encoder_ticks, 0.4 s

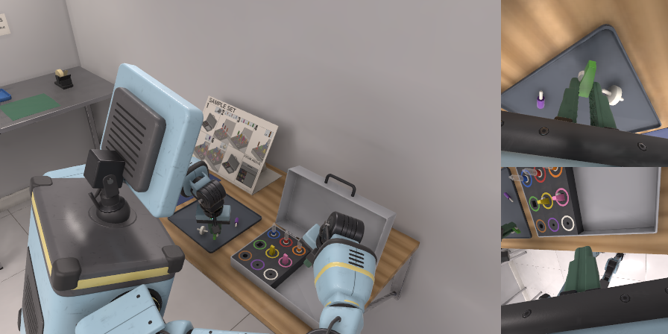R joints 120 48 -91 96 -64 76 -149, 505 -175 217, -2 45 -89, 28 -85 -44, 0. L joints 105 46 -98 122 -109 93 -47, 422 227 50, 14 22 -97, -83 55 1, 15. Torso joints 463. Base. Camera -18 -733 1022, 43 71 -56, 86 -52 0
3414,2593,1010,3144,1325,2917,350,0,3237,2570,939,3433,805,3108,1517,15,463,0,0,2048

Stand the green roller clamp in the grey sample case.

3413,2593,1010,3143,1325,2917,349,0,3274,2565,938,3233,826,3016,1130,0,463,0,0,2048
